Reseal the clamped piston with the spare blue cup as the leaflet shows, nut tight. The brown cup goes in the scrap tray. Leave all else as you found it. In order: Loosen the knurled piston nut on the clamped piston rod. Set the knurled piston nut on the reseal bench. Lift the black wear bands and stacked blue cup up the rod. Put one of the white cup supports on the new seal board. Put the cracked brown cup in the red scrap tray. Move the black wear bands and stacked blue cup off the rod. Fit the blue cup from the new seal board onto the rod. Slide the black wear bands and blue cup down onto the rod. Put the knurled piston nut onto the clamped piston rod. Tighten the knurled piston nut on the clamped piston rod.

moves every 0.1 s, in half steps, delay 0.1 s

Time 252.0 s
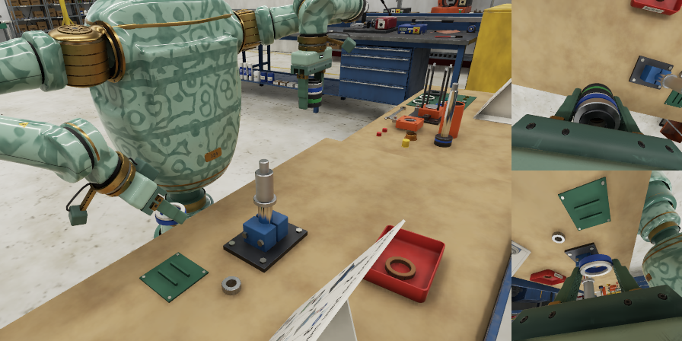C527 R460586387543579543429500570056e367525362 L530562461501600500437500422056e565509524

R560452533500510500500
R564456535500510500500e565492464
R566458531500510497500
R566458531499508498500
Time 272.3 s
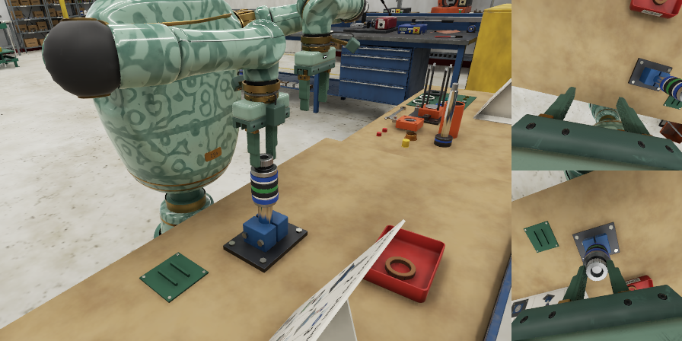C527 R501576409500600501575500566036e448515358 L532562460501600500437500422075e565509524

R502500496499614498500
R502500496499614498500
R502500496499614498500
R500500497499612498500
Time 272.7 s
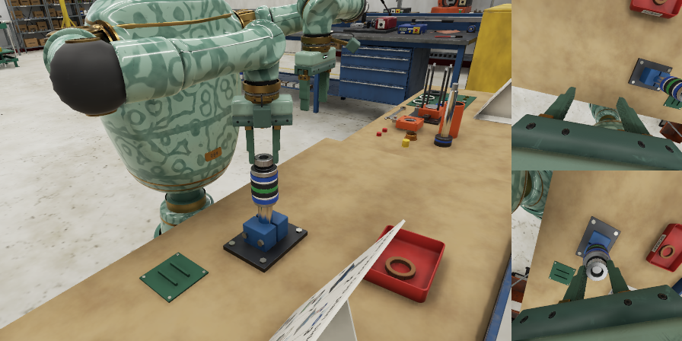C527 R501576409500600501598500479036e449522358 L532562460501600500437500422075e565509524

R500500497497612500500
R500500497497612500500
R500500497499606498500
R499500498499566498500
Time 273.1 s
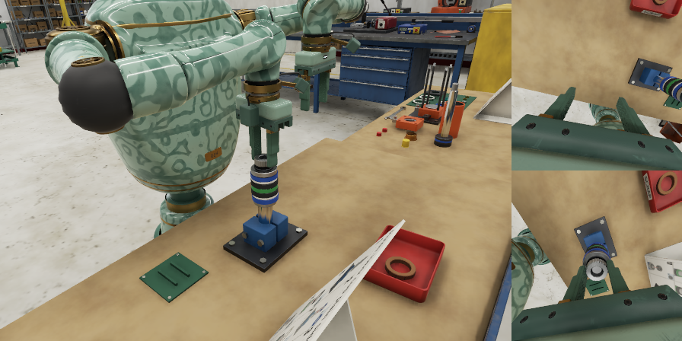C527 R501576409499600501559501419036e449526358 L532562460501600500437500422075e565509524

R499500498499524498500
hold
hold
R499500498497494500516
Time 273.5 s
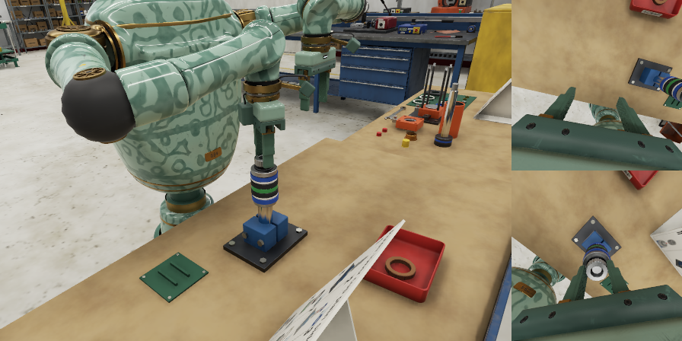C527 R501576409500600501532501405036e449529358 L532562459501600500437500422075e565509524

R499500498497482500500
R497498500500446500500
R498498501500410500500
R500498500500392500500
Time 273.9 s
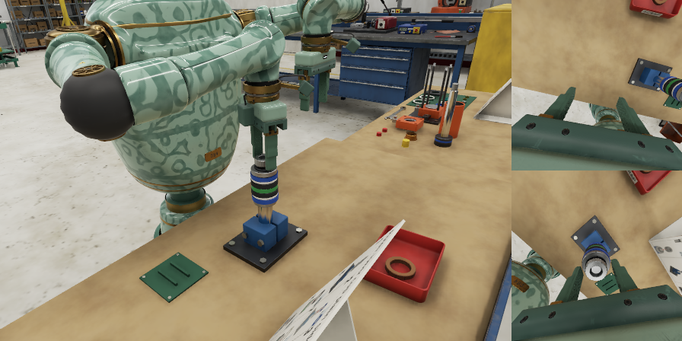C527 R501576408500600500556500417052e449526358 L532562459501600500437500422075e565509524

R500498500500388500500
R500498500500388500500
R498500501498388501500
R498500501498388501500
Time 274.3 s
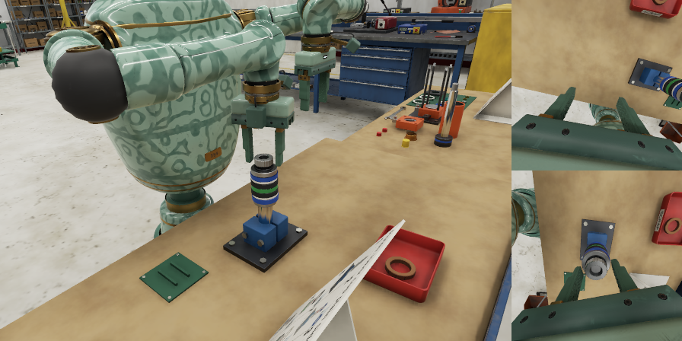C527 R501576408500600500599500486052e449519358 L532562459501600500437500422075e565509524

R500498500501388502500
R499498498501388502500
R497498500500388500500
R498498501500388500500
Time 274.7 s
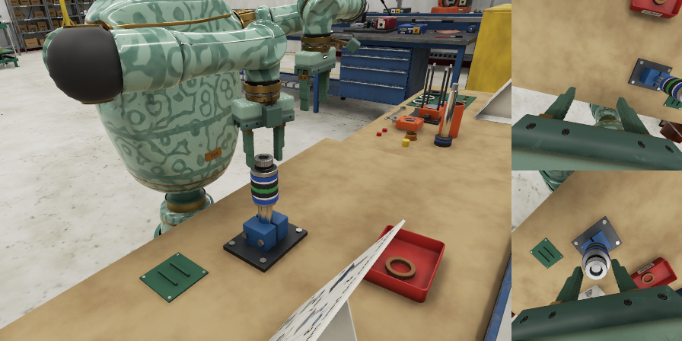C527 R501576408500600500577500564052e449514358 L532562459501600500437500422075e565509524

R500500500500388500500
R500500500500388500500
R498498501500388500500
R498498501501388502500
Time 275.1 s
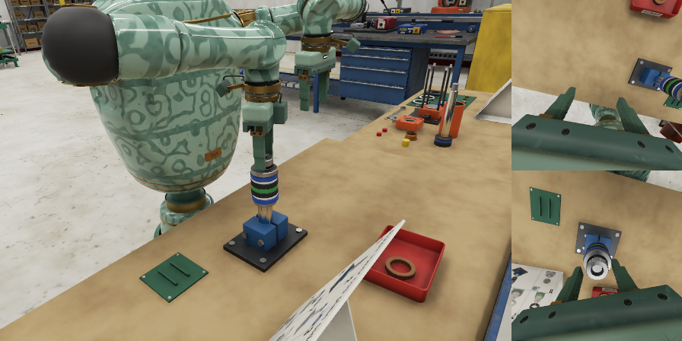C527 R501576408500600500515500599052e449510359 L532562459501600500437500422075e565509524

R500498500500388503500
R500498500500388500500
R500500500500388500500
R500500500500388500500
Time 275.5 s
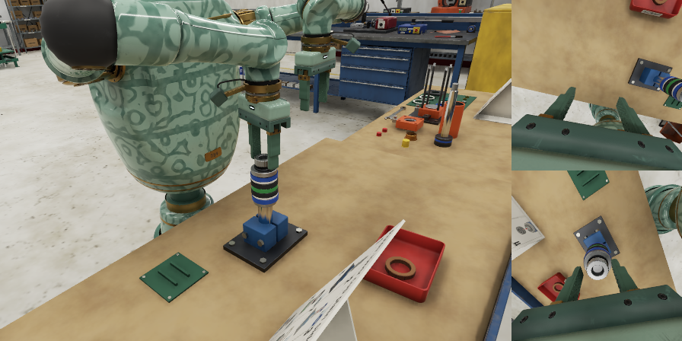C527 R501576408500600500429500570052e449505360 L532562459501600500437500422075e565509524

R498500501501388502500
R498498501501388502500
R500498500500388500500
R500498500500388500500
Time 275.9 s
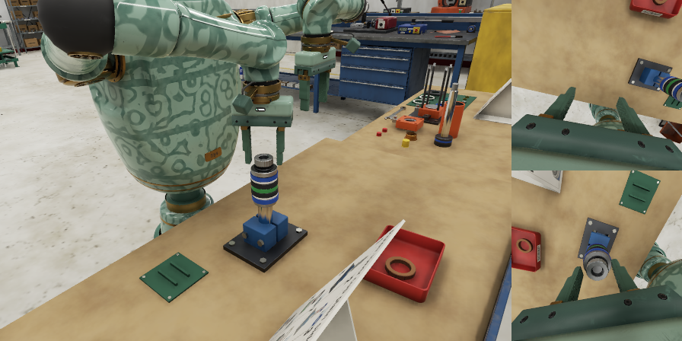C527 R501576408500600500400500495052e449501361 L532562459501600500437500422075e565509524

R500498500498388501500
R498500501498388501500
R498500501501396502500
R498500501501434502500
